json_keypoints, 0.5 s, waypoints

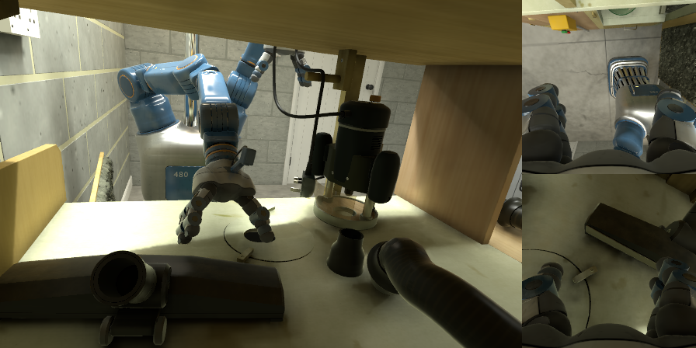R 784 16 71, 76 1 -65, 19 -96 22, 112, tips 0 -68 116, 15 67 117, -15 67 117. L 396 210 303, 0 0 -100, 0 -100 0, 115, tips 0 72 116, 15 -71 117, -15 -71 117. Camera 1201 -71 306, -91 28 -31, 27 96 9
{"right": {"points": [692.3, 15.4, 148.3, 770.9, 79.5, 56.2, 796.6, -47.1, 85.0], "thumb": [0.0, -68.4, 115.6], "index": [15.3, 66.6, 117.4], "middle": [-15.3, 66.6, 117.4]}, "left": {"points": [395.6, 209.7, 422.7, 395.7, 142.4, 302.7, 395.6, 277.0, 302.7], "thumb": [0.0, 72.0, 115.6], "index": [15.2, -70.7, 117.3], "middle": [-15.2, -70.7, 117.3]}}

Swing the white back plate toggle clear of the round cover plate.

{"right": {"points": [706.4, 12.0, 125.3, 790.6, 71.3, 35.1, 808.6, -56.1, 64.6], "thumb": [0.0, -68.5, 115.7], "index": [15.3, 66.3, 117.0], "middle": [-15.3, 66.3, 117.0]}, "left": {"points": [395.5, 209.6, 422.7, 395.4, 142.3, 302.8, 395.4, 276.9, 302.7]}}
